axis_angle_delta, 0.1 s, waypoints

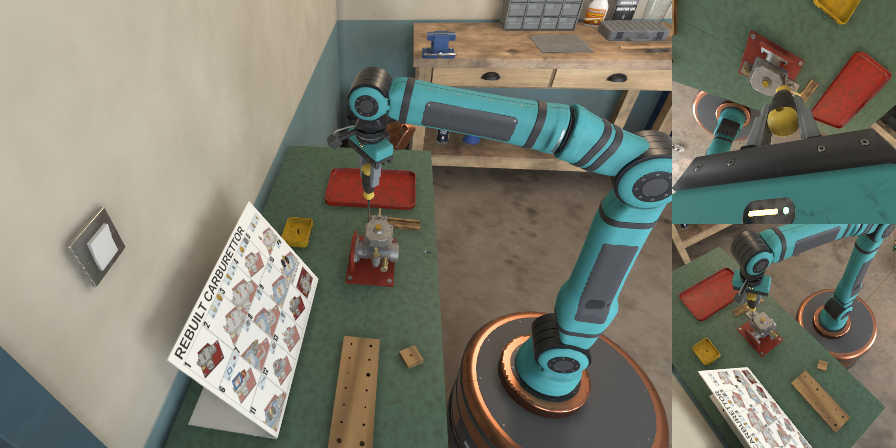R 622 69 285, 4 -11 -99, 83 -55 10, 31. Camera 338 846 871, 33 -67 -66, -91 -41 -4

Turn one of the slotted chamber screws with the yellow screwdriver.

position: 0.1 0.0 -0.1; rotation: -0.04 0.10 0.99 33.6; gripper: 2.2
